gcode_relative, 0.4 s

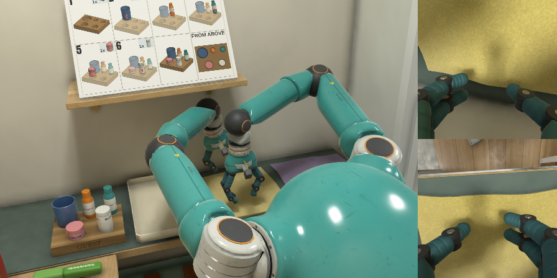R 407 -98 59, 3 -9 -100, 43 90 -7, 41, tips 0 -30 145, 12 28 146, -12 28 146. L 587 -184 56, 11 -32 -94, 43 87 -25, 48, tips 0 33 146, 12 -32 147, -12 -32 147. Base. Camera -331 599 703, 71 -56 -42, -64 -77 -6

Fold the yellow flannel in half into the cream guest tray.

T1 G91 G1 X0.0 Y0.0 Z-22.0 A-0.9 B0.3 C0.0 S41.2
T2 G91 G1 X2.3 Y-1.0 Z-21.3 A4.9 B1.3 C-0.3 S38.8
T2 M100 (thumb) 0.0 -7.5 -1.8
T2 M100 (index) 0.0 5.8 -1.6
T2 M100 (middle) 0.0 5.7 -1.1
